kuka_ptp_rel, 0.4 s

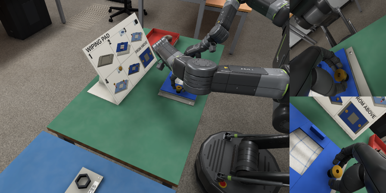R joints 108 36 -118 124 46 -65 95, 455 -101 51, -1 0 -100, 99 13 -1, 32, tips 15 22 125, 24 70 125, 5 69 125, -10 43 56, -22 41 51. L joints 97 19 -104 71 126 -97 -124, 456 100 51, 0 0 -100, 99 13 0, 31, tips 16 -24 125, 24 -70 125, 7 -68 125, -10 -43 56, -22 -41 51. Torso joints 223. Base. Camera 316 836 720, 28 -65 -71, -91 -41 0

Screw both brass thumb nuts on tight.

R: PTP_REL {A1 8.67, A2 3.11, A3 -11.78, A4 -6.06, A5 17.03, A6 33.15, A7 -44.73}
R: GRIP(31.9)
R: SET_thumb({thumb_x 0.0, thumb_y 1.2, thumb_z 0.0})
R: SET_middle({middle_x 1.0, middle_y 0.9, middle_z 0.0})
R: SET_ring({ring_x 0.3, ring_y -2.2, ring_z 6.0})
R: SET_little({little_x 0.3, little_y -1.9, little_z 7.2})
L: PTP_REL {A1 0.32, A2 10.81, A3 -0.01, A4 10.04, A5 3.91, A6 20.11, A7 27.23}
L: GRIP(30.5)
L: SET_thumb({thumb_x 0.5, thumb_y 0.6, thumb_z -0.9})
